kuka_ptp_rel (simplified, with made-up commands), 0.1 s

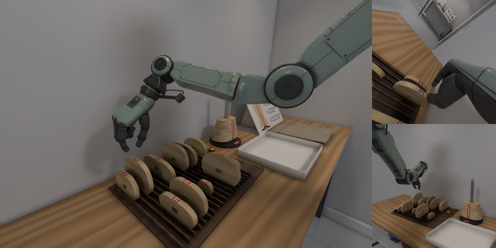R joints -13 36 68 29 -77 -72, 729 248 180, 23 -5 -97, 17 98 -1, 12, tips 20 34 148, 20 78 150, 8 53 89, -13 48 80. Torso joints 741. Camera 285 552 416, 57 -76 -31, -81 -59 -2

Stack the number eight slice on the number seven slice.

PTP_REL {A1 -1.13, A2 1.71, A3 -2.82, A4 -1.17, A5 -0.17, A6 0.51}
GRIP(11.4)
